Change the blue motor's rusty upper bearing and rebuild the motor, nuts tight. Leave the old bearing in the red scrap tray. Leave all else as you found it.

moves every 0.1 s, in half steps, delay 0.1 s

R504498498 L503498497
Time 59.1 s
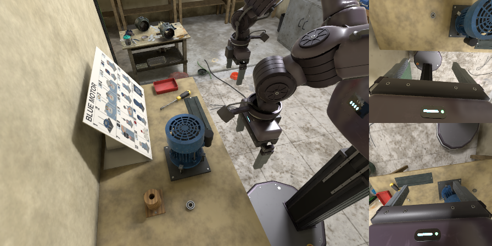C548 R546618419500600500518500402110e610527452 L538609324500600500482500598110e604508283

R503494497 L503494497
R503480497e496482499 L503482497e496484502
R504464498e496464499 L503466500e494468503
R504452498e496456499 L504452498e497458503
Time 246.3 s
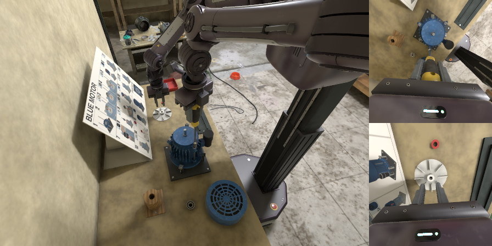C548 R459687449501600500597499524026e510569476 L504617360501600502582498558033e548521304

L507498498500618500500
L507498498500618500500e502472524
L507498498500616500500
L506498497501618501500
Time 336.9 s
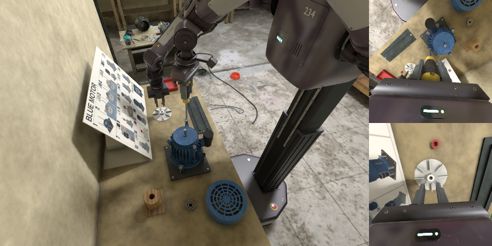C548 R459687449501600500597499524026e510569476 L497618388499600499453499412032e546507341

hold
hold
L504502501501450501500
L504502501501400501500
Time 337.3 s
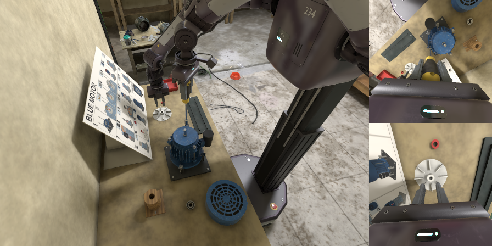C548 R459687449501600500597499524026e510569476 L497618388499600499453499412032e545507341

L503502503501382501500
L501502501501380501500e478538482
L501502501501380501500
L500502503501380501500
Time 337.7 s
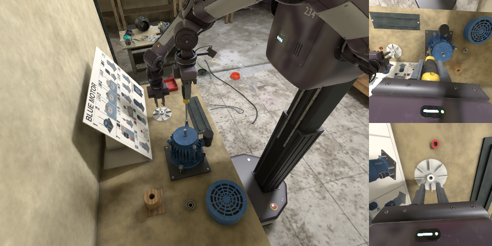C548 R459687449501600500597499524026e510569476 L497618389500600498530498405032e541514337

L500502503501380501500e481536488
L499502501501380501500
L499502499500380503500
L500502497500380500500e487536490
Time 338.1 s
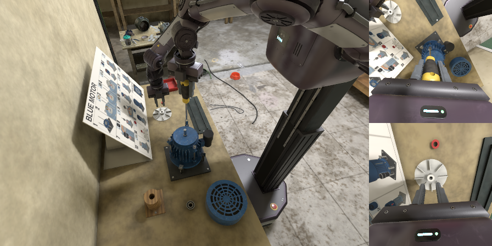C548 R459687449500600500597499524026e510569476 L497618390501600499589499454032e538521333

L500502497501380501500e494516497
L500502497500380500500e497510497
L500502497500380500500e496510499
L500502494500380500500e499504501
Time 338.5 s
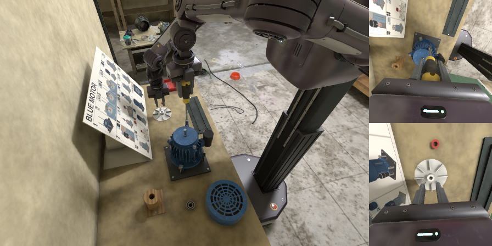C548 R459687449501600500597499524026e510569476 L496618390501600500586499551032e536525331

L503502494500380500500e497510494
L503502494500390500500
L504502496500432500500
L503502497500474500500
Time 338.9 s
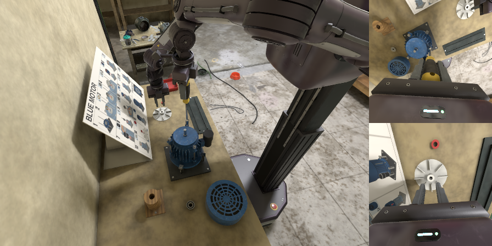C548 R459687449500600500597500524026e510569476 L496618389501600500517500599032e536527330

hold
hold
R508492491500504500496 L504492498
R515482478500508500500 L504478496
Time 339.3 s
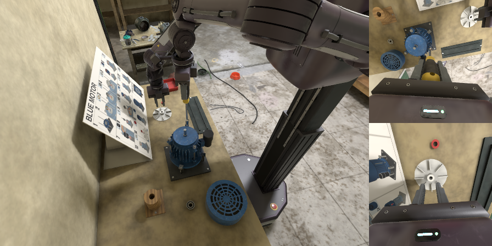C548 R459687449501600500597499524026e510569476 L495618389501600500506500600032e535528329

R527468460501516501500 L505462491e513468501
R541456442501524501500 L509452484e520454497
R553446426500528500500 L515440467501502501500e526450481
R559440418500532500500 L518434446500504500500e537444466
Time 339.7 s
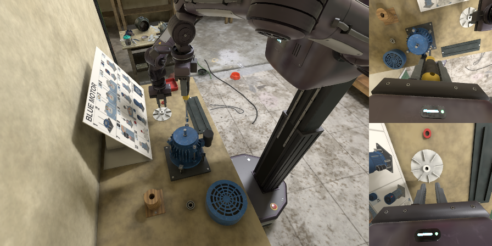C548 R464681441500600500599500512022e511566479 L496611388501600500506500600032e538522328

R558436412500536500500 L522448424500504500500e540454449
R557436411500536500500 L526468409500504500500e538474434
R558438412500536497500 L528492397500504500500e539492424
R558438412500536497500 L530510393500506500500e540502422
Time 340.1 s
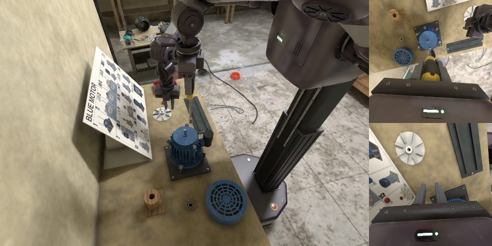C548 R475669425499600500599501489022e510563478 L499601375501600501508499600032e547512316

R557438414500536500500 L531518394500506500500e543508425
R558442415500534500500e480478445 L532520396499506499500e545512429
R560456416499534499500e480470434 L534520394499506499500e549516431
R554472422500534500500e484470427 L531520394500504500500e552516436
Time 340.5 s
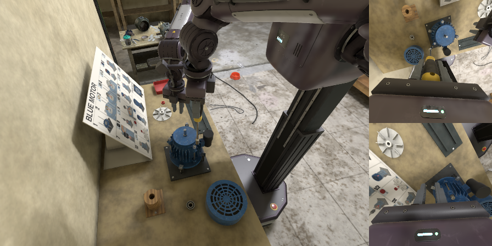C548 R487656406500600500593500463022e507559470 L505603352500600501513499599032e558514298

R542502441501526499500e490490438 L531522394500504500500e554518443
R526524464499514499500 L528520397500506500500e554518449
R512532484499506499500 L526518412e547518459
R503528500500502500478 L521514429497504500500
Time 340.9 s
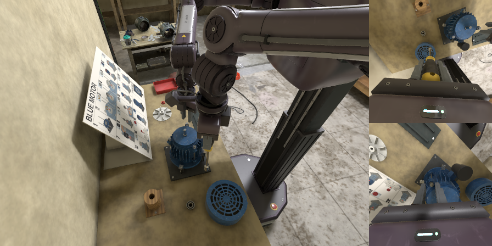C548 R497654390500600500583500444022e504557458 L512609325501600502517498598032e571518284

R502516504 L516508451
R502504504 L512504473
R500498503500488500500 L508500488500500500500
R500498503500474500500
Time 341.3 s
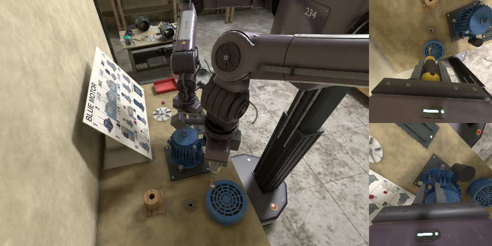C548 R498658389500600500582500443022e504559456 L516612313501600501519499598032e578520279

R500498503500452500500
R501498501500432500500
R501498501499424501500e498480493
R501498501497422500500
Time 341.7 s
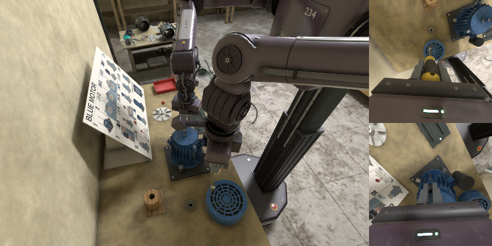C548 R497658390500600501597500474009e504557455 L516612313501600501519499598032e579521278

R501498501500422500500
R500498500500428500500
R500494500500450500500e498484490
R501492501500474500500
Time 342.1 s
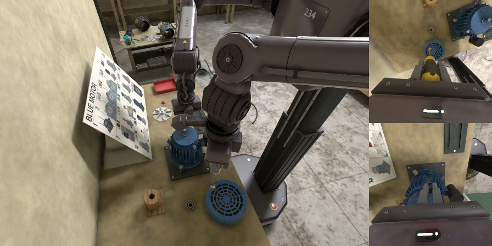C548 R497658389500600500595500531009e504553454 L516611313501600501519499598032e579521278

R503494500500490500500
hold
hold
L501498501
